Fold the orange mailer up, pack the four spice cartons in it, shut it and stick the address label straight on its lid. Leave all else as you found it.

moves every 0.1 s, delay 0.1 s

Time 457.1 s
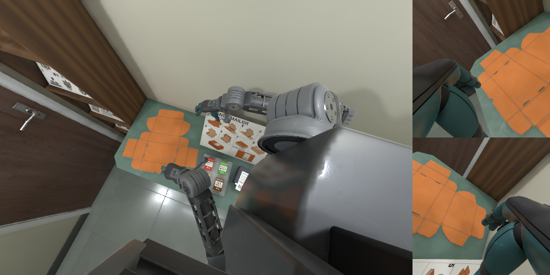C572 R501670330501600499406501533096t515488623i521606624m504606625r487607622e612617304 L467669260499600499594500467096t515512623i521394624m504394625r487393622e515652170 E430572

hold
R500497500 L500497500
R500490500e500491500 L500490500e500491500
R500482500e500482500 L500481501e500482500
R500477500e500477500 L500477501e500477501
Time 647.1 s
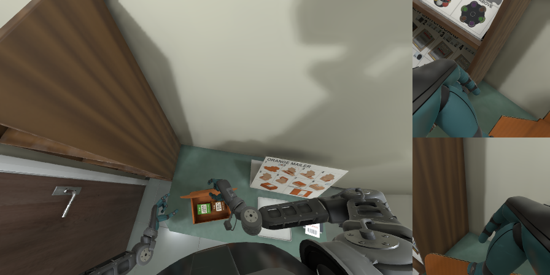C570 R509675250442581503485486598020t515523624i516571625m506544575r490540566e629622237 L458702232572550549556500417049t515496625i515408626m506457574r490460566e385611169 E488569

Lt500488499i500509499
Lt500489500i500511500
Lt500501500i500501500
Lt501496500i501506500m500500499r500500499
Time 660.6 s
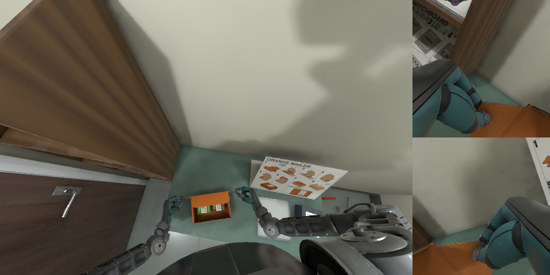C570 R547709247417550525529500596000t515543623i517555625m507544569r490540561e634619226 L470709237572550548555500417000t515460624i517448625m506456568r490460559e393622170 E488569

R500500499500501500500 L500499498500499500500
R500500490500507500500t505527486m500500497r500501498 L503499490500493500500m500500497
R498499480500514500500 L507499482500486500500r500499499
R495500474500517500500m500500497r500501498 L513500477500483500500
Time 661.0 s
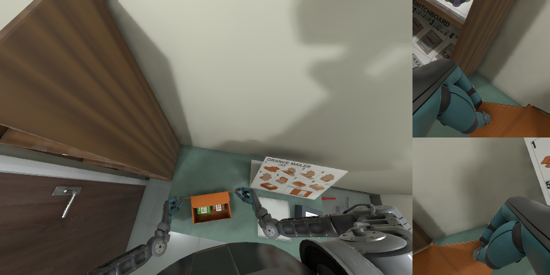C570 R547709246418550528532500595000t515543623i516555625m507544566r490541558e634620224 L470709236570550551558500419000t515460624i517448625m506456565r490459557e394623169 E488569

R490500477500518500500 L516499481500482500500m500499498r500498499
R485500481500518500500 L520499486500482500500t506473486i506528484e531518484
R481500483499518501500 L523499488500482499500
R480501486500518501500 L524500492501482499500
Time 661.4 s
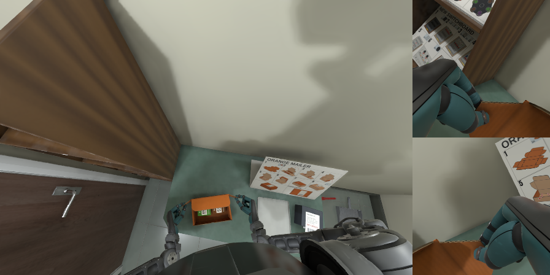C570 R546708237428550549556499583000t515544623i516556625m507544563r490542556e627627214 L474709228555550567577500437000t515458623i516447625m506455563r490457555e404628161 E488569

R480502490501518501500 L523501496501482499500
R480502492501517501500e467520480 L521501498502483499500
R480502495501517502500 L521501500502483499500t502471485i506526486
R478503498502517502500 L522501503502483499500
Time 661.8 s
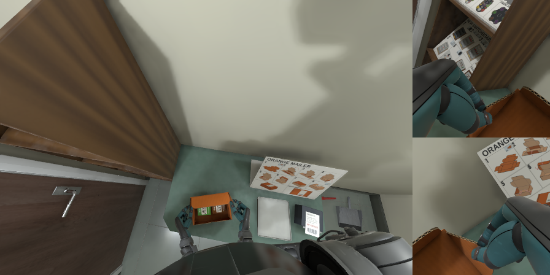C570 R539708232443548566576499565000t517543624i516554625m507544563r490542556e616634203 L481709226535548580591500459000t518460624i517448624m506455562r490457555e421635156 E488569

R479504499502516502500 L523502504502485498500
R486506493 L517505498502492498500
R493510487501501502500 L511509489502499499500t501471486i506528485
R498514483501498502500 L508513484502503499500
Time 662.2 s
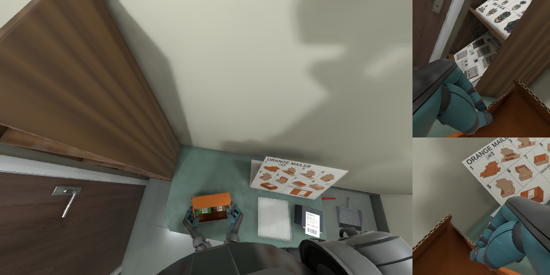C570 R534709231458545579588499547000t518541624i516555625m507544563r490542556e602640196 L487709226517545587598501480000t518460624i516447625m506455562r490457555e437639155 E488569

R499516484502497502500 L507515484502503498500e506503504
R500517486502497502500 L505516485502503497500
R502518487502497503500 L503517486502503498500
R504519489501497503500 L500519487502503498500
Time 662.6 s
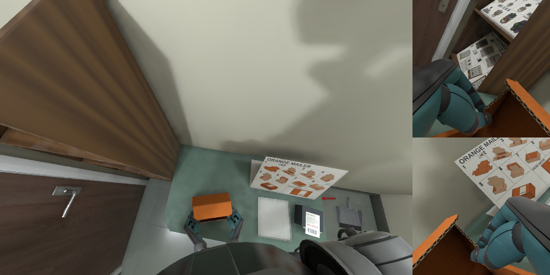C570 R535714224457541580588498548000t517541624i516555625m507544563r490542556e597641193 L488715219518541589598501480000t517460624i516447625m506455562r490457555e440640155 E488569

R507519492502497502500 L497520489503503498500
R506519494503497503500 L495520491503503498500
R505519496503498503500t503530485i505474487m500501499r500501500 L495520493503502498500
R502513498 L498514496
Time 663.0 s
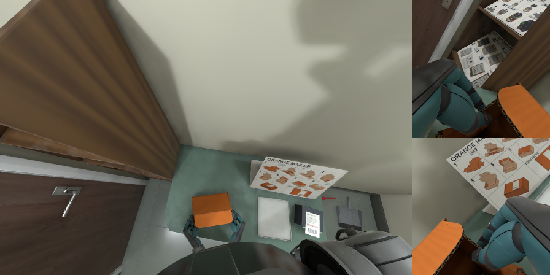C570 R539722220454536581587499549000t515541624i517554625m507544563r490542556e592642191 L486722214520536591598501478000t516460624i517448625m506455562r490457555e444642157 E488569

R500506500
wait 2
Rt503524489i503481491 Lt501477490i504520490
Rt502516494i502488495 Lt500482493i503516493
Rt501506498i500496498 Lt499485494i502512495
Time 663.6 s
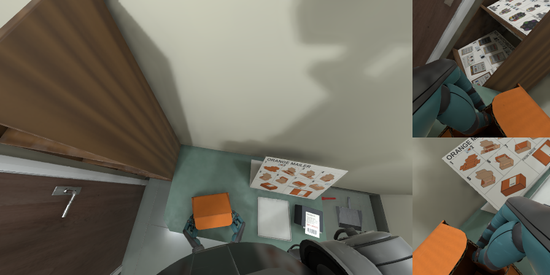C570 R540725219453534582587500550000t515540624i518553625m507545562r490543556e588643191 L486724213521533592598501478000t516461624i517448625m506455562r490457555e447643159 E488569

Rt499499500i499501500 Lt499487496i502509497
Rt499498500i499503500 L499503500t499489496i502507497
Rt500496500i499505500 Lt499490497i501506498
Rt500482499i498518500m500499505r500498504 L499502500t499491497i500505498
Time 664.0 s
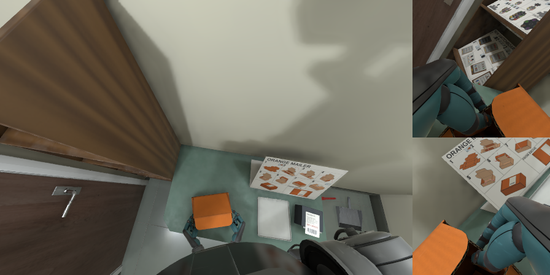C570 R539725219453534581587500550000t515538625i517556625m507545562r490543556e588643191 L486725213521534592597500478000t516462624i518448625m506455562r490457555e447642159 E488569

Rt501481500i499520501m500499504r500499505 Lm500500501
Rt500487500i499513501m500499507r500499505 Lt498492498i500505499r500501501
Ri500503500m499500506r500499505 L499501500500501500500t498493498i500504499m500500502
Rt500499500m499500506r500499504 Lr500501502
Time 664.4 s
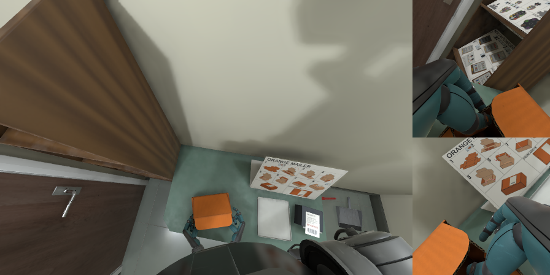C570 R539725219453534581586500550024t515520625i515575626m507544569r490542562e589643191 L486725213521534592597500477000t516462625i517447625m506455563r490457556e447642159 E488569

Rm500500504r500499503
Rm500500502r500499502 Lm500501501
Rm500500501
Lr500500501
Lm500500501
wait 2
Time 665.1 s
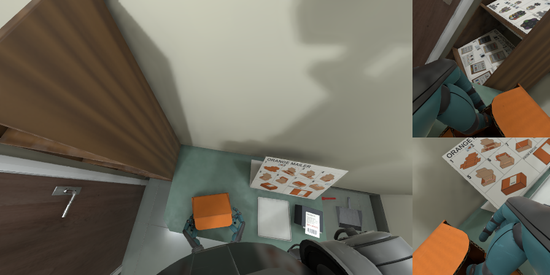C570 R539725219453534581586500550024t515519625i515574625m506544574r490540566e589643191 L486725213522534592597500477000t515462625i516447625m506456566r490458558e447642159 E488569

hold
R500500499
R501499496
R503498493e501500501
R504498491
R503498491
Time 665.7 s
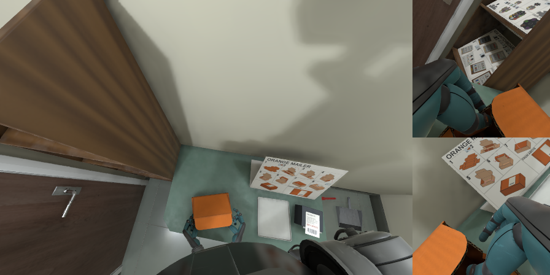C570 R540725217453534581586500550024t515519625i515574625m506544574r490540566e589643191 L486725213522534592597500477000t515462625i516447625m506456566r490458558e447642159 E488569

R503498490
R506497491
R518493490
R527488490500498499500
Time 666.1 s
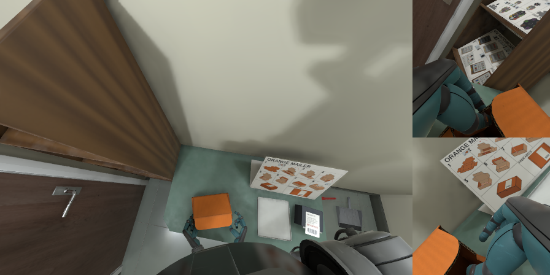C570 R542724214453534581586500550024t515519625i515574625m506544574r490540566e590642190 L486725213522534592597500477000t515462625i516447625m506456566r490458558e447642159 E488569

R522487494502493496500
R509487499503487493500
R502488502503484491500
R502488502504483490500
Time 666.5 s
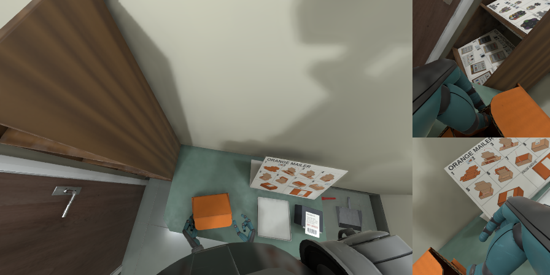C570 R549719211447536577581494559024t515519625i515574625m506544574r490540566e601638190 L485725213522534592597500477000t515462625i516447625m506456566r490458558e447642159 E488569

R501488503504483490500e524494518
R501487503503483491500
R502487503503483491500
R501487502504483491500
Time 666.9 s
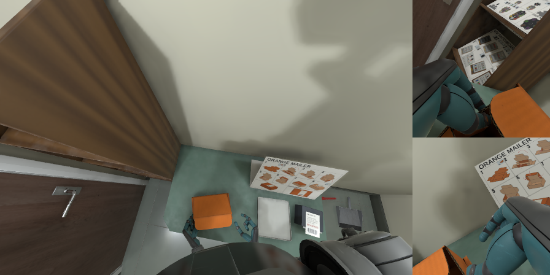C570 R550713212435541564562481576024t515519625i515574625m506544574r490540566e612635197 L485725213522534592597500477000t515462625i516447625m506456566r490458558e447642159 E488569

R501487502504483491500
R501487502504483490500
R501487502503483490500
R500487502503483491500
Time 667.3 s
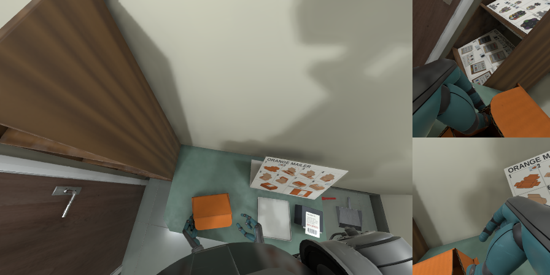C570 R550708212427548549537469587024t515519625i515574625m506544574r490540566e622630205 L485725213522534592597500477000t515462624i516446625m506456566r490458558e447642159 E488569

R500487503503483491500
R500488503504483491500e519484522
R499488502504483491500e517483522
R497489502502484491500e516482520
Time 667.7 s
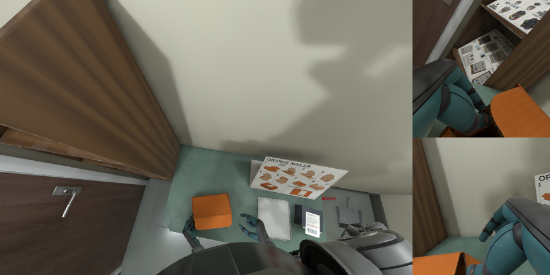C570 R550703212424557532510461592024t515519625i515574625m506544574r490540566e631623213 L485725213522534592597500477000t515462624i516446625m506456566r490458558e447642159 E488569

R492491502497488491500
R485495503492492492500
R478499503487496493500
R474502504484499493500
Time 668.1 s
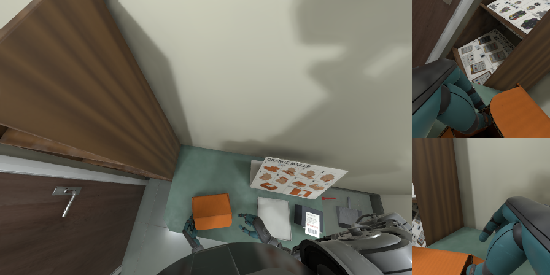C570 R546700212428567516488465593024t515519625i515574625m506544574r490540566e637617220 L485725213522534592597500477000t515462624i516447625m506456566r490458558e447642159 E488569

R471502503482501493500
R470503503482501492500
R470503502482500492500
R470503502482500493500
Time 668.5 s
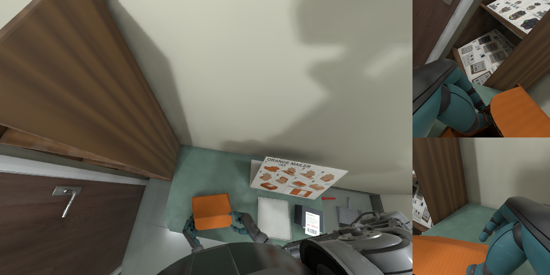C570 R535701213436577498485490598024t515519625i515574625m506544574r490540566e636617221 L485725213522534592597500477000t515462624i516447625m506456566r490458558e447642159 E488569

R471503503481501493500e488514507
R472503502482501493500
R483502501489500495500 L500501501
hold
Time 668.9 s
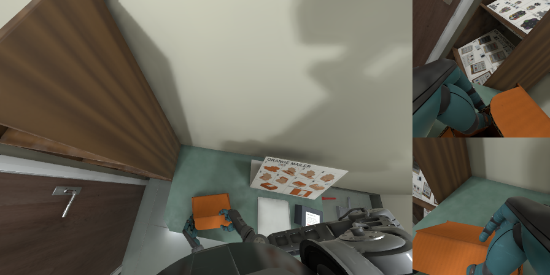C570 R522703213444580478487518597024t515519625i515574625m506544574r490540566e632622223 L485725213522534592597500477000t515462624i516447625m506456566r490458558e447642159 E488569

R501501500
hold
hold
hold
R495502499504500500500 Lt500489496i501508497
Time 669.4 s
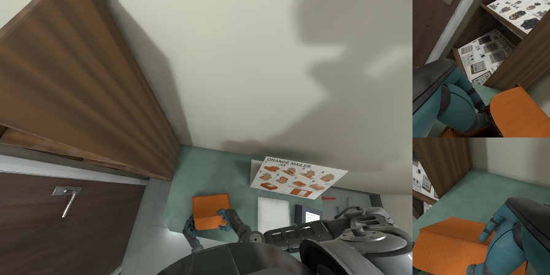C570 R521703213446580475487522597024t515519625i515574625m506544574r490540566e631623224 L485725213522534592597500477000t515462624i516446625m506456566r490458558e447642159 E488569

R490505498508501501500 Lt501485494i502512495m500500499r500500499
R487506497510501502500 Lm500500498
R488507497511501501500 Lm500499498r500499498
R491508498512501501500 Lm500499498
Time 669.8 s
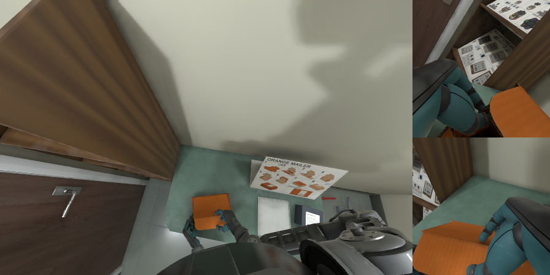C570 R518705212444581483487512598024t515519625i515574625m506544574r490540566e627627220 L485725213522534592597500477000t515461624i516447625m506456565r490458558e447642159 E488569

R495508499514500502500
R498508499515500502500
R498507498514500501500 Lt500489496i501509497
R498505498508500501500 Lt500496499i501503499
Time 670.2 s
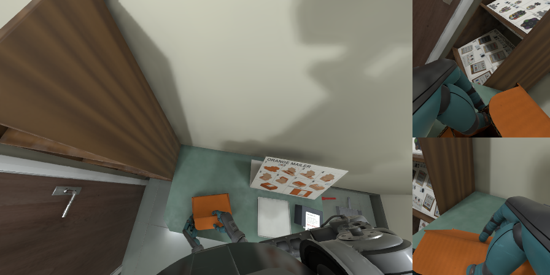C570 R515708212442582499488492599024t515519625i515574625m506544574r490540566e622631216 L485725213522534592597500477000t515461624i516447625m506455563r490457556e447642159 E488569

Lt500501500i500499500
R500501500 Lt500503500i500497500
R500501500500500500500 Lt500505500i499495500
Lt500517500i498482500m500502504r500502504
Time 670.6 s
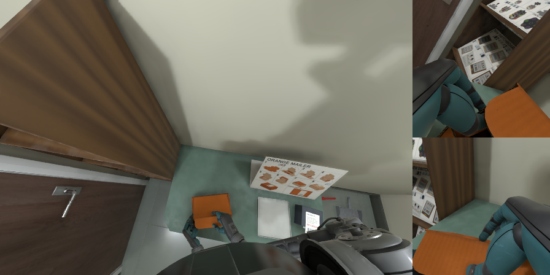C570 R514709212441581505488485598025t515519625i515574625m506544574r490540566e620633214 L485725213522534591597500477000t515463624i516445625m506455563r490457556e447643159 E488569

Ri500500501 Lt500517500i499480500m500501504r500501505
Lt500512500i499487500m500501507r500501505
Li500496500m500500506r500501505
Ri499499500 Lm500500506r500501504
